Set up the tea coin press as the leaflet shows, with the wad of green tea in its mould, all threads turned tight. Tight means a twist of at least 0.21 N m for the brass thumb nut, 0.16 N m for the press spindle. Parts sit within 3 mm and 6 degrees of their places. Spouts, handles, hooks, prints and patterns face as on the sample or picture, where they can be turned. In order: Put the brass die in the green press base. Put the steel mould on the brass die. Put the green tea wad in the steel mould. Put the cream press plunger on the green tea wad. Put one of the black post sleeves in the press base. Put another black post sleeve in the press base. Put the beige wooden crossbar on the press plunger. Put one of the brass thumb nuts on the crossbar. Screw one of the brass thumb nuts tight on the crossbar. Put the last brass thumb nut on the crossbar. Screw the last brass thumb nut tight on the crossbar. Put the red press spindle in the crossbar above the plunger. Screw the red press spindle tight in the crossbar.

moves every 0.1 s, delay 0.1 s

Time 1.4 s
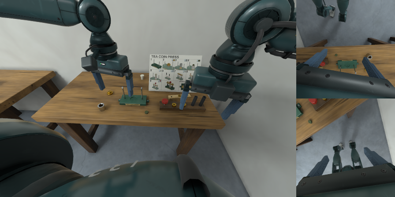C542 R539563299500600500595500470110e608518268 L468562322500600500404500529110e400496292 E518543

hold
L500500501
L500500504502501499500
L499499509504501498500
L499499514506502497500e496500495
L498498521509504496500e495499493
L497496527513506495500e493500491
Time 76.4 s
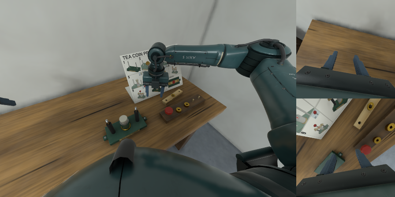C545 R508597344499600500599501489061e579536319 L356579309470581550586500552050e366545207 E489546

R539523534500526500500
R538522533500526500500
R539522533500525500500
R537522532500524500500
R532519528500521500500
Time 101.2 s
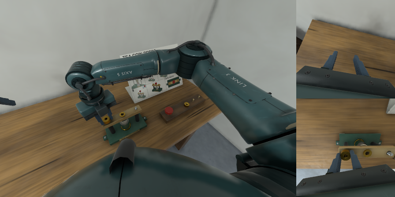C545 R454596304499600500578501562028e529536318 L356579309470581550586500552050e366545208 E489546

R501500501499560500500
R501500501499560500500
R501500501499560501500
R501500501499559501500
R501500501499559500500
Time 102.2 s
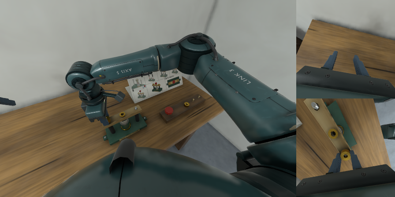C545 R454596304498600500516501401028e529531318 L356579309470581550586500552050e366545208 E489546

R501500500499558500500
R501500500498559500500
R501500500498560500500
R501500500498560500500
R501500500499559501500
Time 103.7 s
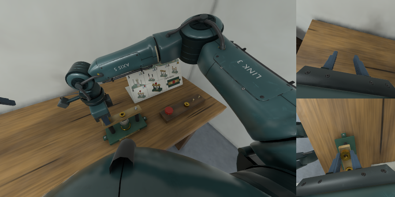C545 R455596304499600500446499584028e528522315 L356579309470581550586500552050e366545208 E489546

hold
hold
hold
R500500500500496500500
R500500500500477500500
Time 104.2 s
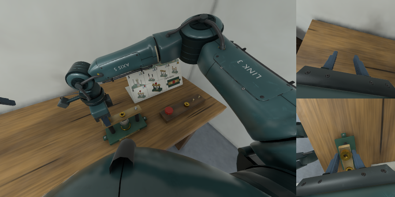C545 R455596304499600500446499584039e528522315 L356579309470581550586500552050e366545208 E489546

R500500500501455500500
R500500500501444500500
R500500500501442500500
R500500500501442500500
R500500500501442500500
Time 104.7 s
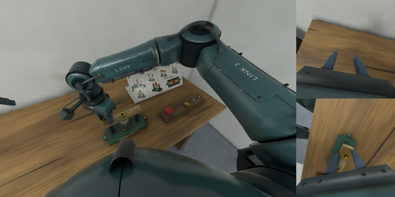C545 R454596304498600500404498526039e528526317 L356579309470581550586500552050e366545208 E489546

R500500500501442500500
R500500500501441500500
R501501500501442499500
R500500500501441500500
R499500500501441500500
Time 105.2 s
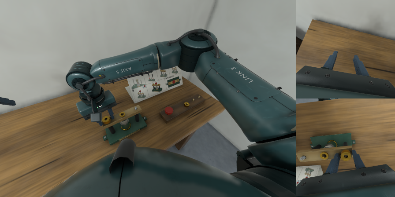C545 R455596304499600500429499430039e529530318 L356579309470581550586500552050e366545208 E489546

R500500500501442500500e499501500
R500500500501443500500
R500500500501442500500
R501501500501441500500
R500500501501441500500
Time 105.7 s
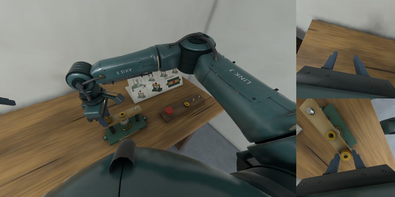C545 R454596304498600500525501403039e529532318 L356579309470581550586500552050e366545208 E489546

R500500500501442500500
R500500500501441499500
R500500500501442499500
R500500500501442500500
R500500500501442500500
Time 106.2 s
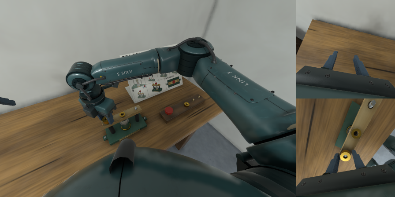C545 R455596304499600501596501474039e529534318 L356579309470581550586500552050e366545208 E489546

R500500500501442500500
R500500500501442499500
R500500500501446499500
R500500500500465500500
R500500500500485500500
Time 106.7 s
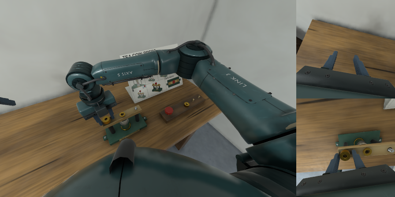C545 R455596304499600501573501569039e529536318 L356579309470581550586500552050e366545208 E489546

hold
R500500500500500500461
hold
R500500500
hold
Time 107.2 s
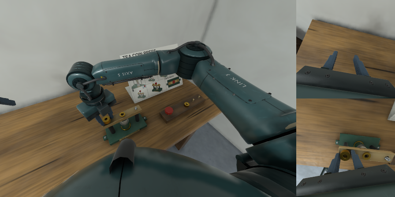C545 R454596304498600500563501578030e529536319 L356579309470581550586500552050e366545208 E489546

R501500501500504500500
R501500501500524500500
R501500501500545500500
R501500501499557500500
R501500501499559500500
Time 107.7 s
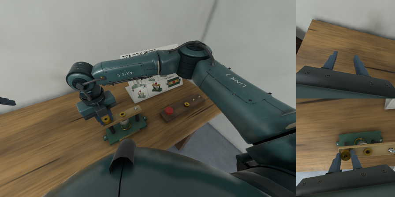C545 R454596304498600501584501555029e529536319 L356579309470581550586500552050e366545208 E489546

R501500501499559500500
R501500501499559500500
R501500501499559501500e502493500
R501500501499559501500
R501500501499560500500
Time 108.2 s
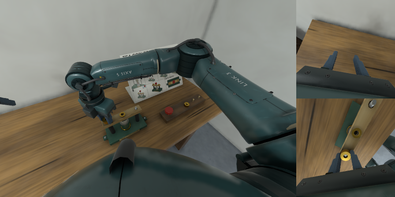C545 R454596304499600500589501455029e529534318 L356579309470581550586500552050e366545208 E489546

R501500501499559500500
R501500501499560500500
R501500501499559500500
R501500501499559500500
R501500501499560500500
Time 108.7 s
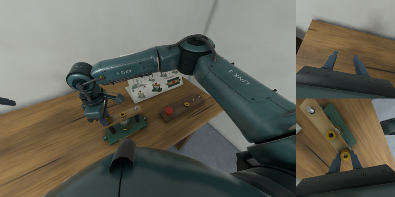C545 R454597304498600500506500400029e529532318 L356579309470581550586500552050e366545208 E489546

R501500500499559500500
R501500500499560500500
R501500500498560500500
R501500500498559501500
R501500500499559501500
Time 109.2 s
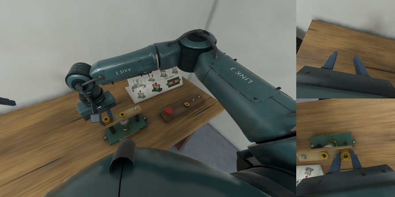C545 R454597304499600501416500445029e528529317 L356579309470581550586500552050e366545208 E489546

R501500500499560501500e500490498
R500500500499559501500
R500500500499559501500
R500500500499560501500
R500500500499555501500
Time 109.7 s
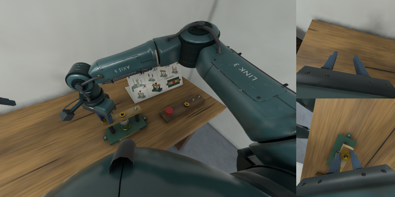C545 R454597304499600501411499545029e528525316 L356579309470581550586500552050e366545208 E489546

R500500500499535500500
R500500500500514500500
hold
hold
R500499500500500500510
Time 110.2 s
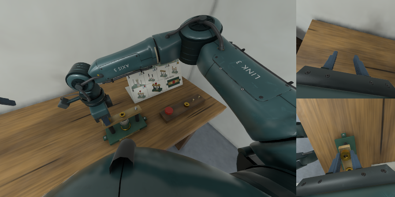C545 R454597304499600500446499584029e527523315 L356579309470581550586500552050e366545208 E489546

hold
hold
hold
R500500500500496500500
R500500500500476500500
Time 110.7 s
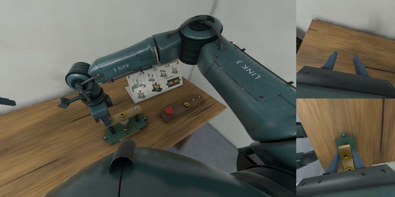C545 R454597304499600500446499584039e527523315 L356579309470581550586500552050e366545208 E489546

R500501500501455500500
R500501501501444500500
R501500500501442500500
R500500500501442500500
R500500499501442500500
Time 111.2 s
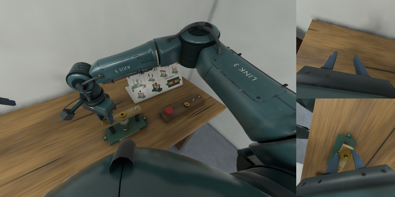C545 R455597304498600500404498526039e528526317 L356579309470581550586500552050e366545208 E489546

R500500500501442500500
R500500500501441500500
R500501500501442499500
R500500501501442500500
R500500500501442500500
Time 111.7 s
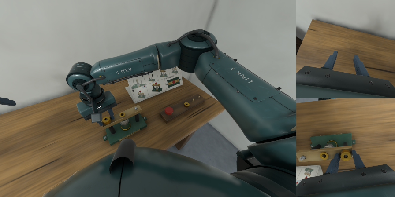C545 R455597304499600501429499429039e529530317 L356579309470581550586500552050e366545208 E489546

R501500500501442500500
R500500500501441500500
R500500500501442500500
R500500500501441499500
R500500500501442499500
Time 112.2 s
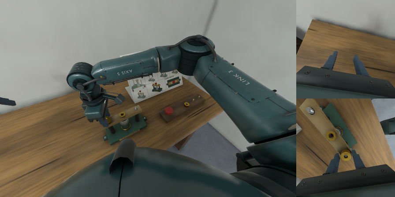C545 R455597304498600500526501403039e529533318 L356579309470581550586500552050e366545208 E489546

R500500500501441500500
R500500500501442500500
R500500500501442500500
R500500500500442499500
R500500500501441499500
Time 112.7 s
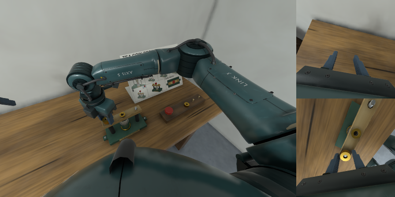C545 R454597304498600501596502473039e529535318 L356579309470581550586500552050e366545208 E489546

R500500500501442500500
R500500500501442500500
R500500500501445500500
R500500500500465500500
R500500500500486500500
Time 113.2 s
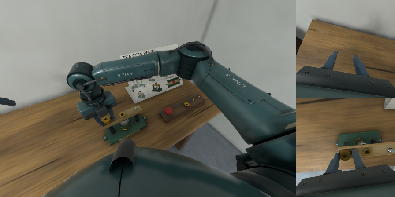C545 R454597304498600501572501569039e529537319 L356579309470581550586500552050e366545208 E489546

hold
R500500500500500500461
hold
hold
hold
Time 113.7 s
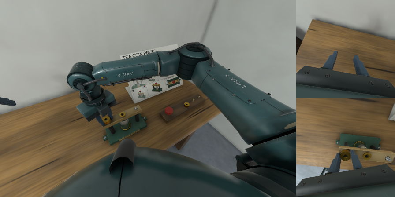C545 R454597304498600500563501578030e530537319 L356579309470581550586500552050e366545208 E489546

R501500501500504499500
R501500501500523500500
R501500501500545500500
R501500501499557500500e499493499
R501500501499559500500
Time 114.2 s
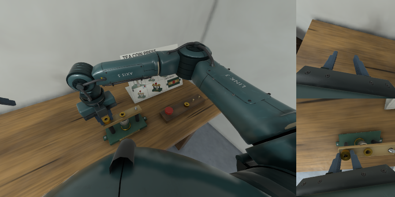C545 R454597304498600501584501555029e529537319 L356579309470581550586500552050e366545208 E489546

R501500501499559500500
R501500501499559501500
R501500501499559501500
R501500501499560501500
R501500501499559500500
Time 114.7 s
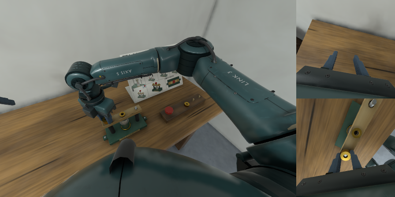C545 R454596304499600500589501455029e529533318 L356578309470581550586500552050e366545208 E489546

R501500501499559500500
R501500501500559500500
R501500501500559500500
R501500501499558500500
R500500501499558500500
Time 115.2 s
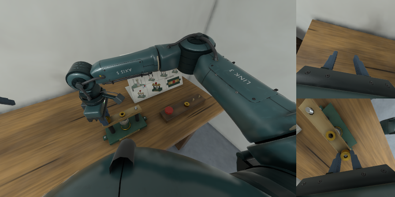C545 R454596304498600500504500400029e529531318 L356579309470581550586500552050e366545208 E489546

R500500501499558500500
R500500501499558500500
R500500501499559500500
R500500501499558501500
R500500501499558501500
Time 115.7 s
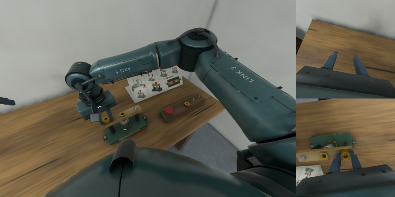C545 R454596304499600501416499446028e528528317 L356579309470581550586500552050e366545208 E489546

R500500501499558501500
R500500501499558501500
R500500501499559501500
R500500501499559501500
R500500501499555501500
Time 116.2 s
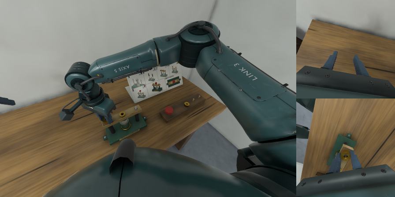C545 R454596304499600500411499545028e528525316 L356579309470581550586500552050e366545208 E489546

R500500501499536501500
hold
hold
hold
R501500500500500500511
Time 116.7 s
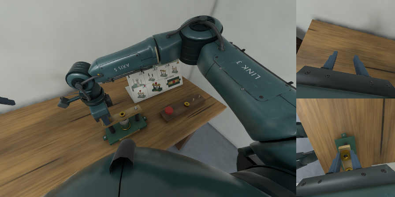C545 R454596304498600500446499584028e528523316 L356578309470581550586500552050e366545208 E489546

hold
hold
R499500500
R499500500501488500500
R500500500501468500500
